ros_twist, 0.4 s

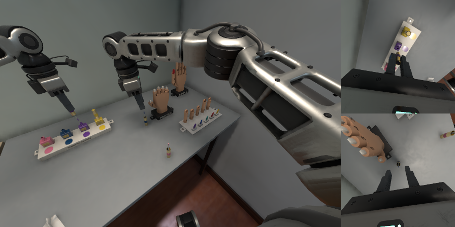R 520 -13 130, 0 -15 -99, -100 1 0, 38. L 550 248 144, 0 -1 -100, -81 -58 0, 13. Base. Head -16 41. Camera 121 -23 401, 73 -21 -65, -27 -96 0

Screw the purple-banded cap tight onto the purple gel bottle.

right_twist: {linear: {x: 0.001, y: -0.008, z: -0.039}, angular: {x: -0.21, y: 0.01, z: -0.18}}
right_gripper: {position: 0.038}
left_twist: {linear: {x: 0.000, y: 0.002, z: -0.011}, angular: {x: 0.01, y: 0.01, z: 0.02}}
left_gripper: {position: 0.000}
cmd_vel: {linear: {x: 0.000, y: 0.000}, angular: {z: 0.000}}
head: {pan: 0.00, tilt: 0.00}
